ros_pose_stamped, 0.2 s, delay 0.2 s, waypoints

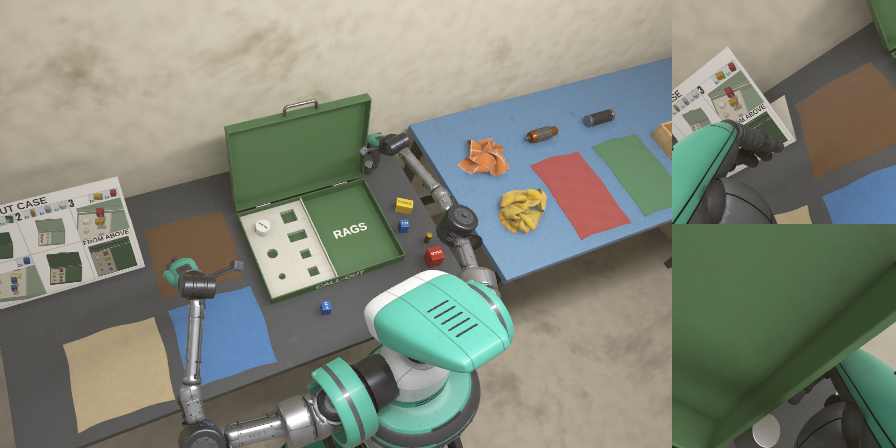R 740 -392 72, 0 0 -100, 97 -23 0, 53, tips 15 12 125, 24 81 126, 6 81 126, -10 40 66, -21 39 60. L 481 363 284, 0 -1 -100, -100 0 0, 96, tips 15 12 123, 21 -106 124, 4 -106 125, -13 -107 122, -28 -104 102. Base. Camera -191 549 1637, 41 -37 -83, -53 -84 12
right_pose: {position: {x: 0.7396, y: -0.3921, z: 0.0717}, orientation: {x: -0.784, y: -0.620, z: 0.000, w: 0.000}}
right_gripper: {position: 0.0534}
right_thumb: {thumb_x: 0.0154, thumb_y: 0.0124, thumb_z: 0.1246}
right_index: {index_x: 0.0241, index_y: 0.0808, index_z: 0.1257}
right_middle: {middle_x: 0.0063, middle_y: 0.0808, middle_z: 0.1256}
right_ring: {ring_x: -0.0099, ring_y: 0.0400, ring_z: 0.0660}
right_little: {little_x: -0.0209, little_y: 0.0388, little_z: 0.0597}
left_pose: {position: {x: 0.4813, y: 0.3630, z: 0.2841}, orientation: {x: 0.707, y: -0.707, z: 0.004, w: 0.003}}
left_gripper: {position: 0.0960}
left_thumb: {thumb_x: 0.0151, thumb_y: 0.0120, thumb_z: 0.1231}
left_index: {index_x: 0.0211, index_y: -0.1057, index_z: 0.1242}
left_middle: {middle_x: 0.0040, middle_y: -0.1062, middle_z: 0.1253}
left_ring: {ring_x: -0.0125, ring_y: -0.1069, ring_z: 0.1215}
left_little: {little_x: -0.0281, little_y: -0.1044, little_z: 0.1022}
base: {forward: 0.0000, left: 0.0000, turn_left: 0.000}

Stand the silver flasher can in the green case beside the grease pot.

right_pose: {position: {x: 0.7401, y: -0.3926, z: 0.0668}, orientation: {x: -0.782, y: -0.623, z: 0.000, w: 0.004}}
right_gripper: {position: 0.0524}
right_thumb: {thumb_x: 0.0152, thumb_y: 0.0124, thumb_z: 0.1246}
right_index: {index_x: 0.0241, index_y: 0.0806, index_z: 0.1257}
right_middle: {middle_x: 0.0063, middle_y: 0.0800, middle_z: 0.1256}
right_ring: {ring_x: -0.0100, ring_y: 0.0400, ring_z: 0.0660}
right_little: {little_x: -0.0214, little_y: 0.0388, little_z: 0.0599}
left_pose: {position: {x: 0.4809, y: 0.3631, z: 0.2844}, orientation: {x: 0.707, y: -0.707, z: 0.000, w: 0.000}}
base: {forward: 0.0006, left: -0.0004, turn_left: 0.000}
